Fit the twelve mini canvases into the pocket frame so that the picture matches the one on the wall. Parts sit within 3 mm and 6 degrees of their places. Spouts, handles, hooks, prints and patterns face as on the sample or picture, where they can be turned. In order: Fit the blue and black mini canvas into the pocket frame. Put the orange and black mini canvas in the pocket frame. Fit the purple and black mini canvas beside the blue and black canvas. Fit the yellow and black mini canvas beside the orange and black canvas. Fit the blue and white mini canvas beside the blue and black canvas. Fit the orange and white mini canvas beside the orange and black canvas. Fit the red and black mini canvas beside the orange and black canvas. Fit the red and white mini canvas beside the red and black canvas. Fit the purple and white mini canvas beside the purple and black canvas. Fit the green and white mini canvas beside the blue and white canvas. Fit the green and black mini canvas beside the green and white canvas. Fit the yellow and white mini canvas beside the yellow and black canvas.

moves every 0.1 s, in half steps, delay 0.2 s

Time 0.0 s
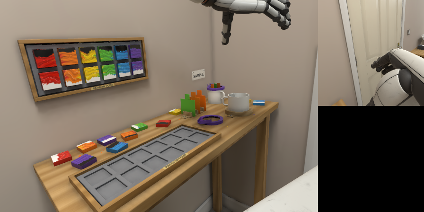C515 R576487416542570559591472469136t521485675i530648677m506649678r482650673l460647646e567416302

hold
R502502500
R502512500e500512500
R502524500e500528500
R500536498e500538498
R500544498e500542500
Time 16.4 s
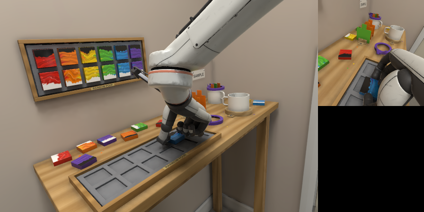C515 R506564392470591529570501572026t523533657i524598656m509562604r486557592l470556584e575457290

Rm500500496l500501497
Rt501505498i501494499m500501497r500501497l500501497
Rt501506498i501494499m500501497r500501497l500501497
Rm500501496r500501497l500501497
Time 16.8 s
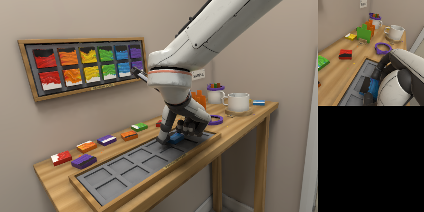C515 R505564392470591529570501572025t523533655i524597656m509562598r486557587l470557579e575457290

Rt501507498i501493498m500500496r500501496l500501497
R500496500m500501496l500501497
R500492500m500501497r499501497
R500480502
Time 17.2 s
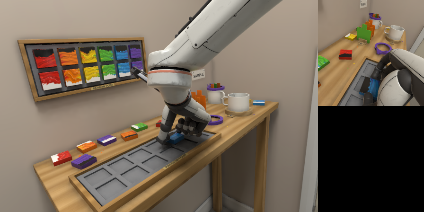C515 R505564392470591529570501572026t523533655i524597656m509563593r486559583l469558575e575457290

R502466502t500507498m500500499r499502498l501500499
R500464502500504500500
R499474504500506500500
R497492507500506500500
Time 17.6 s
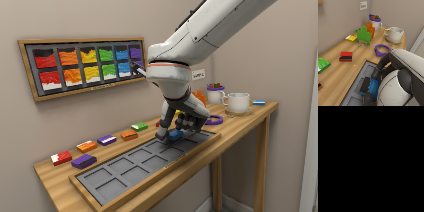C515 R505560392470591529570501572026t524533655i524597657m509564590r485560580l469559573e577457289

R497510507502506500500
R499516504502504500500
R500514502500502500500
R500508500
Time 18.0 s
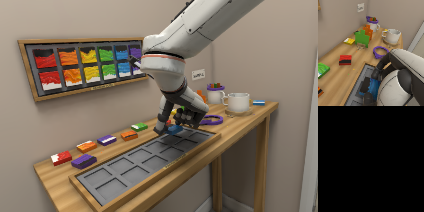C515 R505557393471591530573500569026t524533655i524597657m509564590r485560580l469559572e575457290

hold
R502500500
hold
hold
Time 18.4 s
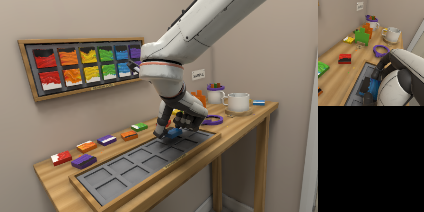C515 R505560394472591531573500568026t524533655i524597657m509564590r485560580l469559572e574457291

R497508507492500500500
R492516512484500499500
R494518511483500497500
R499512506489500498500
R501506506
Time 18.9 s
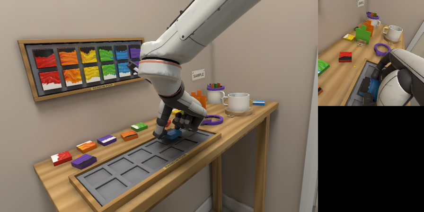C515 R504562395472593525573504568026t524533655i524597657m509564590r485560580l469559572e571457293

R501504506504500501500
R502506500513500502500
R501508496519500504500
R502506498515500503500
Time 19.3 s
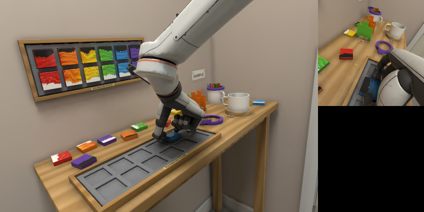C515 R503564396473594522574506567026t523533655i524597657m509564590r485560580l469559572e569457295

hold
R500500500
hold
Rt501505499i501494498
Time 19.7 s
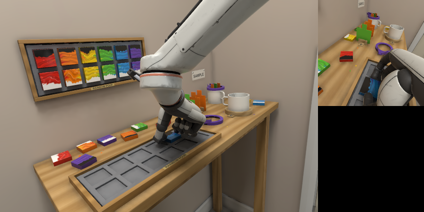C515 R503565396471591531573500568026t523533655i524597656m509564590r485560580l469559572e570457294

Rt500502499i500498499l500501500
Rt500499500i500501500l500500501
Rt500498500i500502500l500499500
R502498500l501499500
Rl501500500
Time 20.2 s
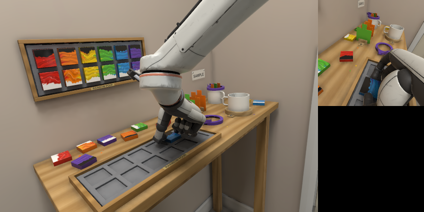C515 R503565396471591531573500568027t523532655i524598656m509564590r485561580l468559573e570457294

R502496500t500501500i499501500m500499506r500500504l500500503
R502492500m500499508r500498505l501499505
R500484500t500502499m500500508r500497510l501497508
R494470501500502500500m500500508l501498505
R483458505500504500500t500499500i500502500m500499507r500501505l500500504
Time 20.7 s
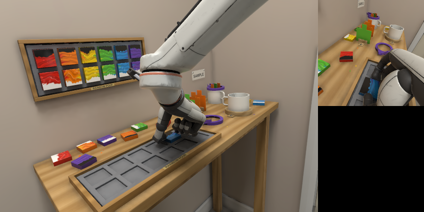C515 R503564396471591531574501568028t523532655i524599656m509563595r485560583l468558575e570457294

R456462517500508500500t499497503i499504503m500499506r500500503l501500502
R432472526500514498500i499503503r500500503l501500502
R414486531498516498500
R411496534498516500500t500500501r500499502l501499502
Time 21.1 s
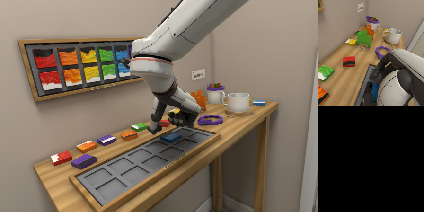C515 R499557398472591532576501565029t523532656i523601657m509562604r485559591l469557582e569457295

R409502534500518500500
R414508531500516500500
R428518526500512500500
R449524520500510502500
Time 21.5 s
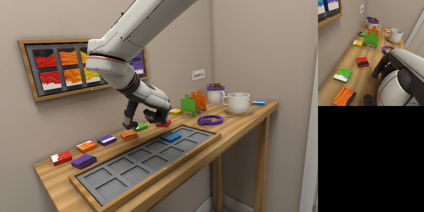C515 R480555405478592534584500554031t522530658i523603659m509562605r486557594l470555584e549461308

R472520512
R493510503
hold
R502498500
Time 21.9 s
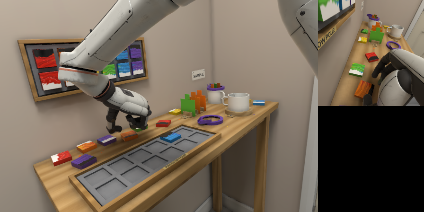C515 R467560409482592535588500547031t522530658i523603659m509562605r486557594l470555584e535468316

R502498500500500500500
hold
hold
hold
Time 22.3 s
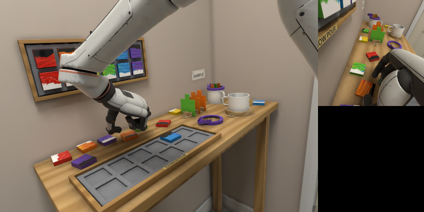C515 R467560409481592535588500548031t522530658i523603659m509562605r486557594l470555584e535468316

hold
R504498499
R506496499
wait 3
R500508508
R497518515500498500500
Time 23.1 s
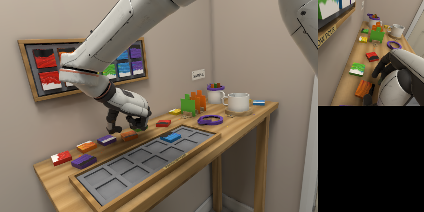C515 R468560409481592535588500548031t522530658i523603659m509562605r486557594l470555584e536468316

R497524515
R498520511
R501516504
R502512500t501503497i501497497
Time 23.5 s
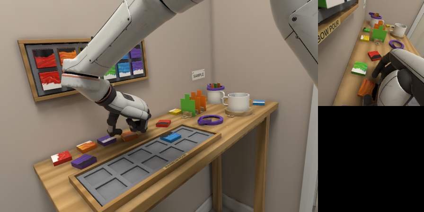C515 R467564412481592535588500548031t522530658i523603659m509562605r486557594l470555584e534469318

R502506500t501506497i501495497
R502502500t501505497
Ri500496500
Rt499498502i500499500
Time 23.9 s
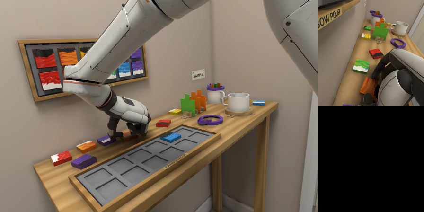C515 R466567412481592535588500548027t523533656i523600657m509562605r486557594l470555584e533470318

Rt500500502i501497499m500500498r500500498l500500499
Rt500501501i501497498m500500495r500500496l501501497
Rt501503498i501496499r500500496l501501496
Ri500497499m500500495r500500496l501501496
Rt500504498i500496499m500500496r500500496l500501497
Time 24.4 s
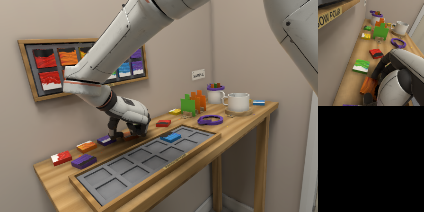C515 R467567412481592535588500548025t523533657i524598656m509562603r486557592l470556583e533470318

Rt500507498i500494499m500500496r500501496l500501497
Rt500507497m500500496r500501496l500501497
Ri501493498m500500496r500501496l501501497
Rm500500496r500501496l500501497
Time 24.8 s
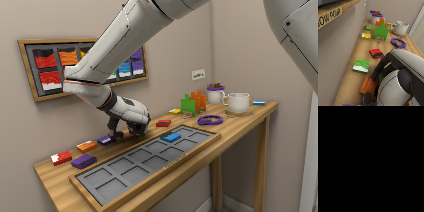C515 R466567412481592535588500548025t524533656i524597656m509562597r486557587l470557578e533470318

Rm500501496r500501496l500501497
R502492500
R502482498m500501497r500502498l500501498
R504462497500496502500
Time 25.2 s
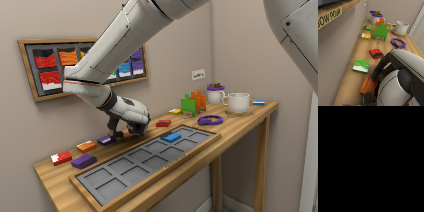C515 R467567412481592535588500548025t524533655i524597656m509562592r486558582l469559574e533470318

R503446495500490502500
R504444491500480500500m500501500r499502499
R505452485500472500500
R507470482500466500500
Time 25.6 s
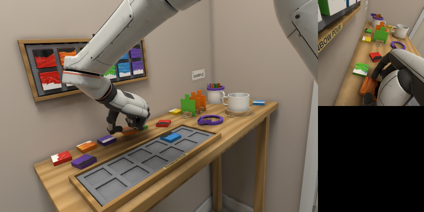C515 R466560412479592534586500551026t523533655i524597657m509563589r486560580l469560572e536468316

R507486482500462500500
R507496482500462500500
R507496482500462502500
R505498483500462502500
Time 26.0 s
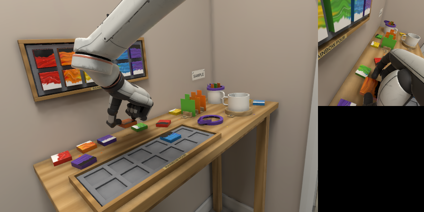C515 R467553408472592528570500571026t523533655i524597657m509564589r485561580l469560572e547462310

R505498483500462500500
R507498482500462500500
R505496483500462502500
R505496485500462502500
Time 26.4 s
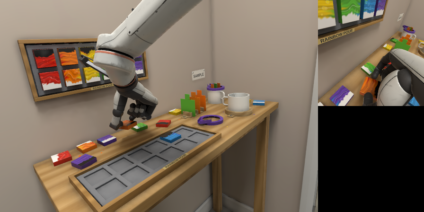C515 R467553404465592519547500588026t523533655i524597657m509564589r485561580l469560572e556459304

R505498485500462500500
R505498483498462500500
R503498483498462500500
R503496485500464502500
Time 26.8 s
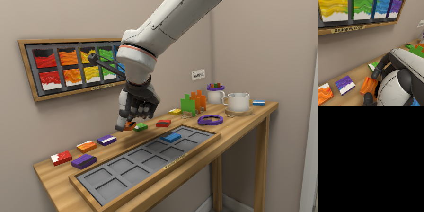C515 R467553400461592508519500598026t523533655i524597657m509564589r485561580l469560572e564457300

R503498485500466502500
R504496487498470500500
R504498489498472500500
R502500489498472502500
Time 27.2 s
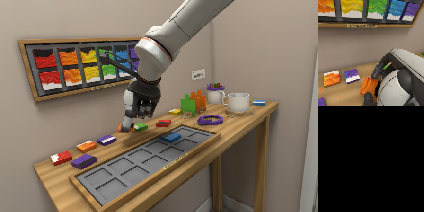C515 R467553396460591497492500600026t523533655i524597657m509564589r485561580l469560572e568457297

R502500487500472502500
R500498488500472500500
R499498486498472500500
R499498486498468500500
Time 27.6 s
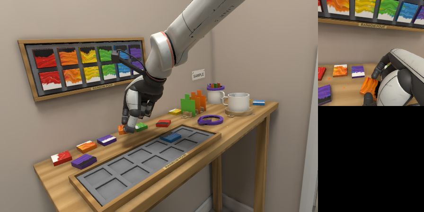C515 R468553393461591488471500596026t523533655i524597657m509564589r485561580l469560572e568457297

R501498484498464502500
R501498484498462502500
R499498482498462502500
R499498482498462500500
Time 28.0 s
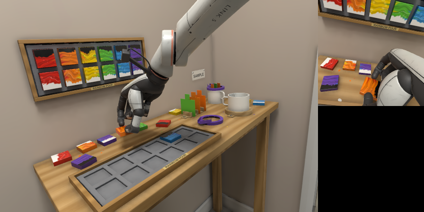C515 R468553390465592480449500586026t523533655i524597657m509564589r485561580l469560572e567457299

R499498482498460500500
R501498484498462500500
R500498482498462500500
R500500480498460500500
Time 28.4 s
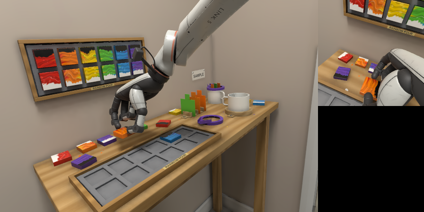C515 R468553385472592471427500568026t523533655i524597657m509564589r485561580l469560572e565458304

R499500482498460500500
R499500482498462500500
R498500480498462500500
R498500480498462500500
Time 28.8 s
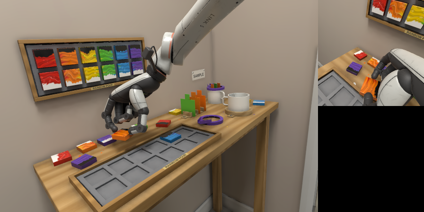C515 R468553381482592464410500544026t523533655i524597657m509564589r485561580l469560572e561459311

R500498480498462500500
R500498480498460500500
R498500480498462498500
R498500480498462498500
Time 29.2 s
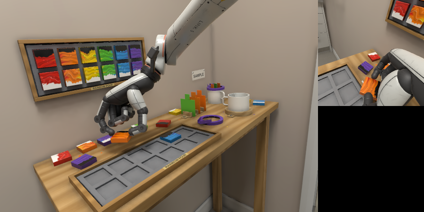C515 R468553377493592461401499516026t523533655i524597657m509564589r485561580l469560572e557462318

R500498478498460498500
R500498478498460500500
R498500478498462500500
R500500478498462498500
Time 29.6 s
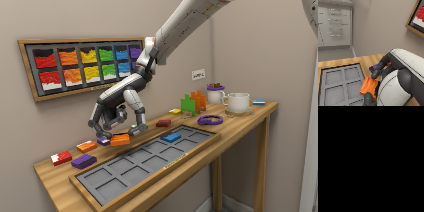C515 R468553373505592460401499487026t523533655i524597657m509564589r485561580l469560572e551465325

R500500478500462498500
R500498478500462498500
R500500478498462498500
R500506478498462498500
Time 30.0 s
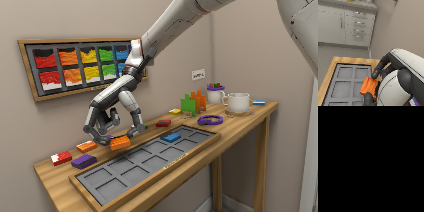C515 R468553368516592463409499459026t523533655i524597657m509564589r485561580l469560572e545469330

R500516480500468498500
R499526484500474498500
R500526490498484498500
R501518496498492500500
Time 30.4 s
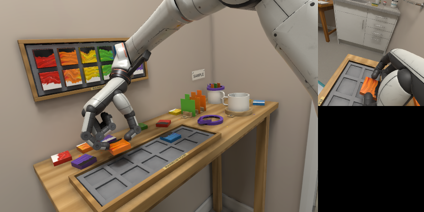C515 R468555364525592469423499436026t523533655i524597657m509564589r485561580l469560572e539473332

R504508497500498500500
hold
hold
hold
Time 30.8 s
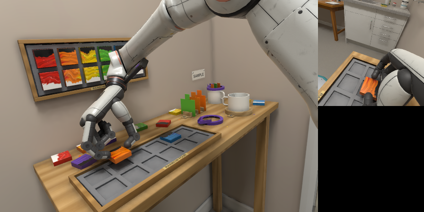C515 R468559363528591470429499430026t523533655i524597657m509564589r485561580l469560572e536475334

R505508495509502502500
R508516488517502503500
R508516488517502503500
R505512493513500502500
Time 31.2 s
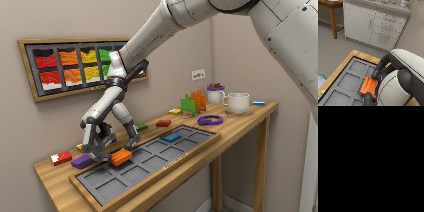C515 R468561362527593474428502431026t523533655i524597657m509564589r485561580l469560572e537474333

R505506495504500501500
R505502493498500500500
R504504497487500498500
R500508502479500498500
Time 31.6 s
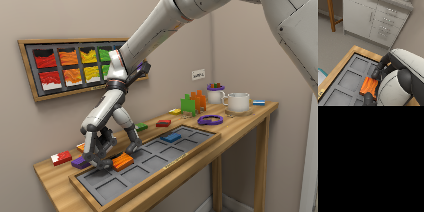C515 R469563361527594480428506431026t523533655i524597657m509564589r485561580l469560572e539471328

R502506502485502497500
hold
R502498498500500500500t502507499
hold
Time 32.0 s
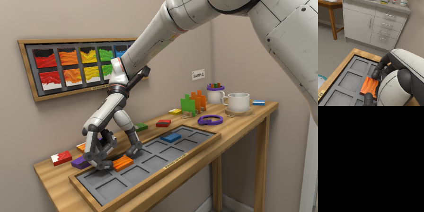C515 R469564361528591470427500431026t523533655i524597656m509564589r485561580l469560572e537474333

Rt502505499i501494498
R504498499t500502499i500498499
Rt500500499i500501500
Rt499499500i500502500
